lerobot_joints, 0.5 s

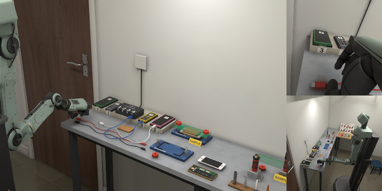R joints -2 -11 115 -21 -51 51, 578 -15 840, 43 15 -89, 75 -61 26, 15, tips 22 33 129, 23 81 131, 8 52 90, -13 48 79. Torso joints 653. Base. Camera -976 -1083 1728, 85 37 -38, 40 -92 0
{"j1.pos": -1.9, "j2.pos": -11.2, "j3.pos": 115.1, "j4.pos": -20.6, "j5.pos": -51.0, "j6.pos": 51.0, "grip.pos": 13, "thumb_x.pos": 22.0, "thumb_y.pos": 32.8, "thumb_z.pos": 128.7, "index_x.pos": 22.9, "index_y.pos": 80.6, "index_z.pos": 130.6, "middle_x.pos": 8.1, "middle_y.pos": 52.4, "middle_z.pos": 89.8, "ring_x.pos": -13.4, "ring_y.pos": 48.5, "ring_z.pos": 79.3, "t1.pos": 653.0, "forward.pos": 0.0, "left.pos": 0.0, "turn_left.pos": 0.0}

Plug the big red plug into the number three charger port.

{"j1.pos": -1.8, "j2.pos": -5.0, "j3.pos": 112.7, "j4.pos": -14.8, "j5.pos": -64.8, "j6.pos": 42.6, "grip.pos": 13, "thumb_x.pos": 22.0, "thumb_y.pos": 32.9, "thumb_z.pos": 128.7, "index_x.pos": 22.5, "index_y.pos": 80.6, "index_z.pos": 130.5, "middle_x.pos": 8.1, "middle_y.pos": 52.7, "middle_z.pos": 89.2, "ring_x.pos": -13.4, "ring_y.pos": 48.5, "ring_z.pos": 79.4, "t1.pos": 653.0, "forward.pos": 0.0, "left.pos": 0.0, "turn_left.pos": 0.0}
